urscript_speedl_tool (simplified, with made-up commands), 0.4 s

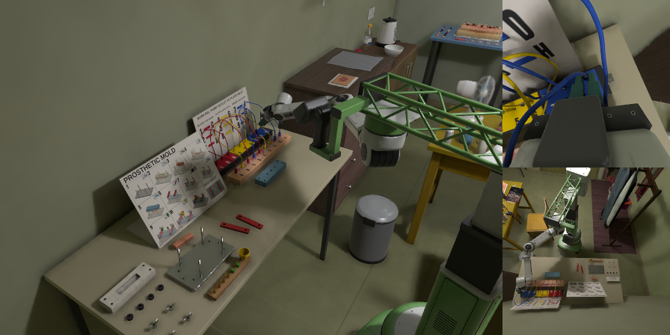R 52 1005 1865, -44 77 46, 72 -1 70, 11. Base. Camera 1086, 0 57 82, 100 1 0

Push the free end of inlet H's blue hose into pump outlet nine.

speedl(in_tool([-0.022, 0.001, 0.019, 0.01, 0.01, 0.01]), a=5)
rq_move(254)
set_base([0.000, 0.000, 0.000])
